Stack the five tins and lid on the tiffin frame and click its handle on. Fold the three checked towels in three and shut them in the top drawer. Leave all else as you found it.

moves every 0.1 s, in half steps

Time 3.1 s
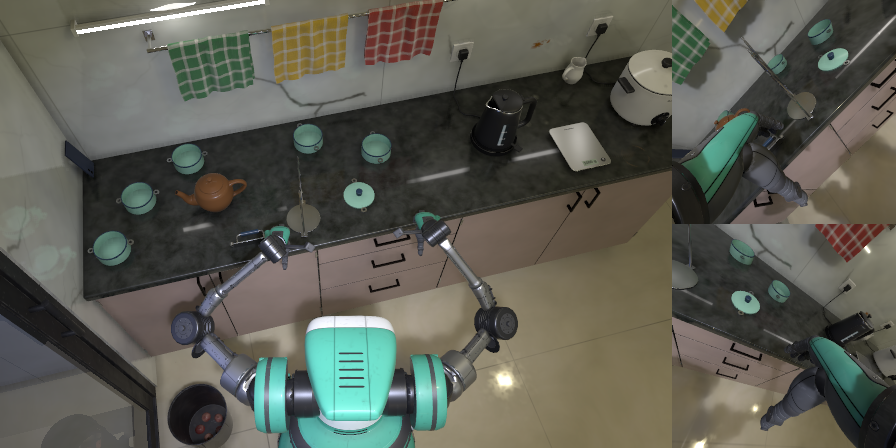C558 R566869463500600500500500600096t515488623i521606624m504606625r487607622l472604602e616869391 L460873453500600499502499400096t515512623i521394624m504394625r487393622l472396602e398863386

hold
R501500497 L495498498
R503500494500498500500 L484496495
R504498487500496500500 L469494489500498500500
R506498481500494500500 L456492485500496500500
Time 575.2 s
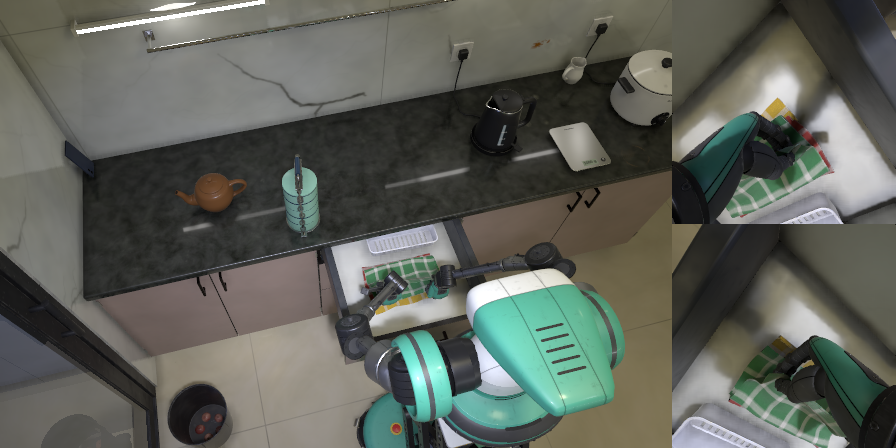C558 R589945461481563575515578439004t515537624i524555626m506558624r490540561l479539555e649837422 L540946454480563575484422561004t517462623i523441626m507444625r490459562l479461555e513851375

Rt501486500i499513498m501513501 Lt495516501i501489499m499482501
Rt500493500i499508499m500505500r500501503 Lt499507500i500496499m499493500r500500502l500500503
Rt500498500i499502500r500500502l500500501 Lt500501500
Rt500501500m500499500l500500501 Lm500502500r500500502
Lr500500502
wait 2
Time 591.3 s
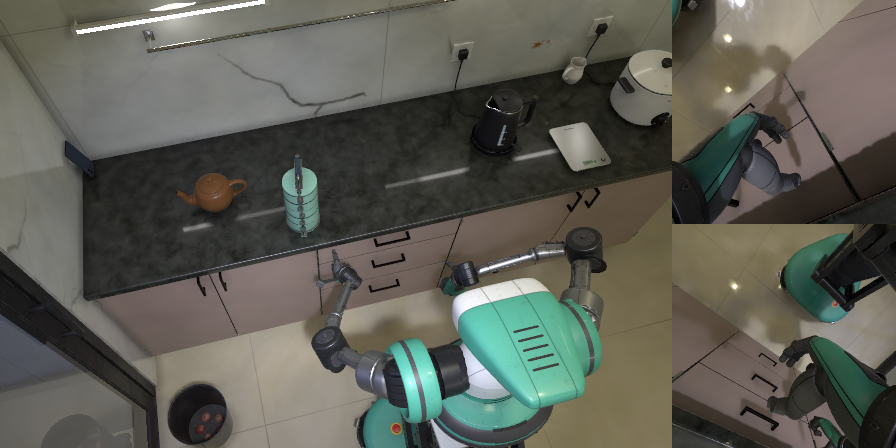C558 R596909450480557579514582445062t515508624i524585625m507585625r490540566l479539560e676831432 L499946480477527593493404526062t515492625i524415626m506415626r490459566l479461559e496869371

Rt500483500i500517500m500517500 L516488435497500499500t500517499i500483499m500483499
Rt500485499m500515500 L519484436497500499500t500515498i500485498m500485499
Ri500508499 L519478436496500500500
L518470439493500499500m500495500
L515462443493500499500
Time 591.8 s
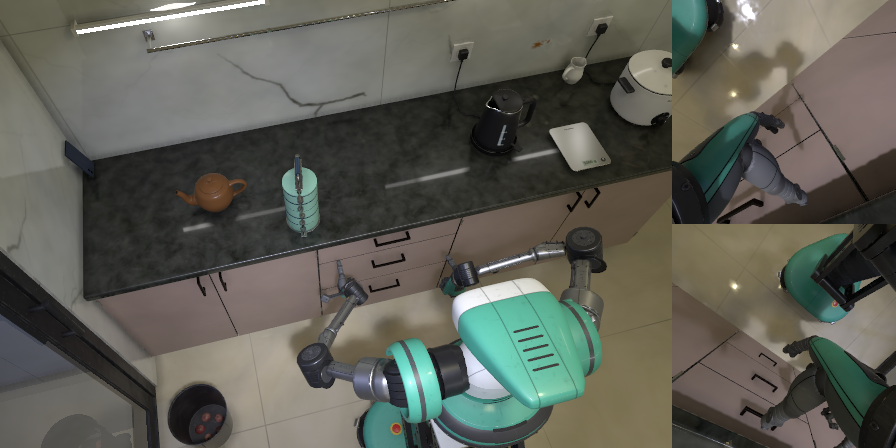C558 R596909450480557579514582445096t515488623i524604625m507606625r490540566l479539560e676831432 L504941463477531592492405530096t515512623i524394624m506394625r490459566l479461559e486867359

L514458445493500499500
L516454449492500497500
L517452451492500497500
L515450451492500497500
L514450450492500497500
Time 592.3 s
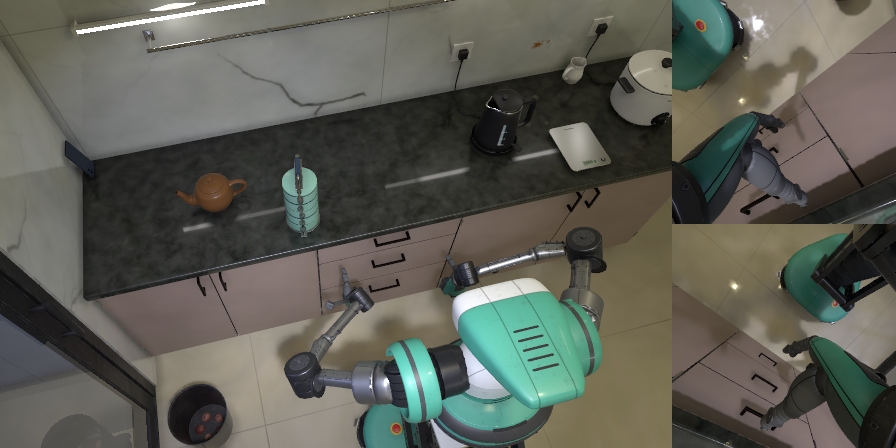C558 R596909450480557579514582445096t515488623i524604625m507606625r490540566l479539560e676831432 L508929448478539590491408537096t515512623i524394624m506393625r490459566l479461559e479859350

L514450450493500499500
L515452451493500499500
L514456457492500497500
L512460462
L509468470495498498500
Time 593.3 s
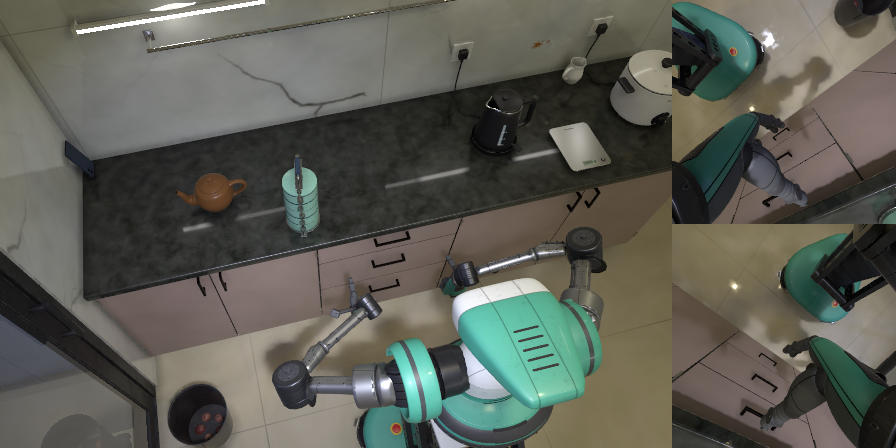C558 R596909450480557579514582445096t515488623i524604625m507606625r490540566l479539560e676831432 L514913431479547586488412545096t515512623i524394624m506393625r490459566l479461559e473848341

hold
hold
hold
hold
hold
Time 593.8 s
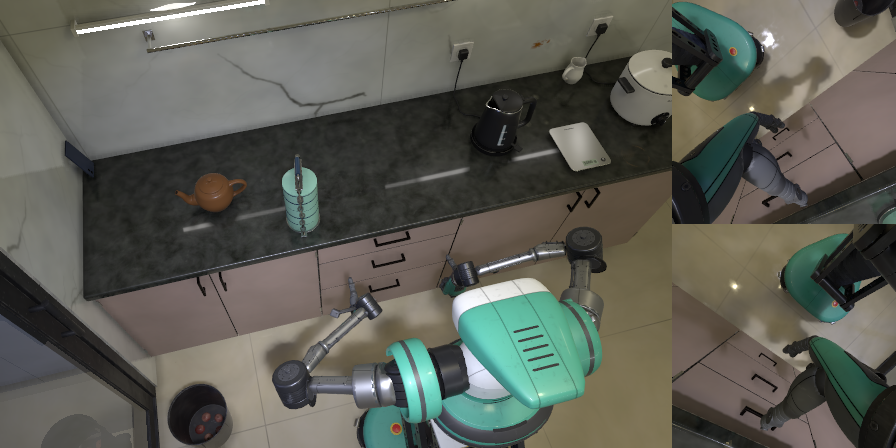C558 R596909450480557579514582445096t515488623i524604625m507606625r490540566l479539560e676831432 L514913432479547586488412545096t515512623i524394624m506393625r490459566l479461559e473848342

hold
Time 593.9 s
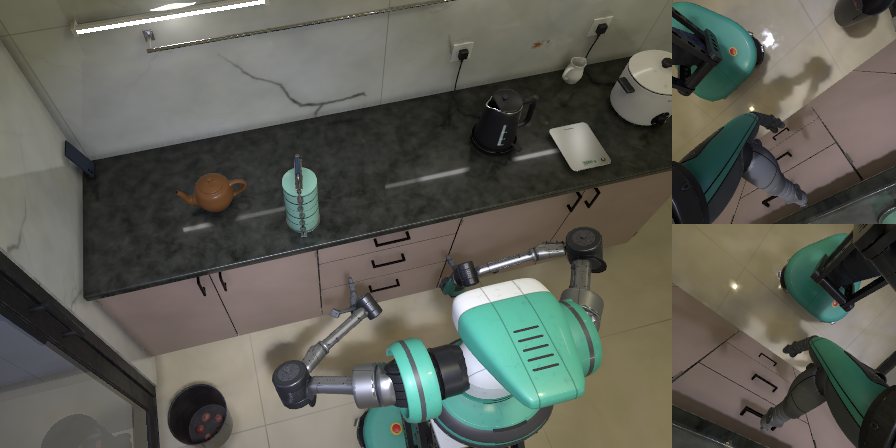C558 R596909450480557579514582445096t515488623i524604625m507606625r490540566l479539560e676831432 L514913432479547586488412545096t515512623i524394624m506393625r490459566l479461559e473848342

hold
hold
hold
hold
hold
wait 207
done
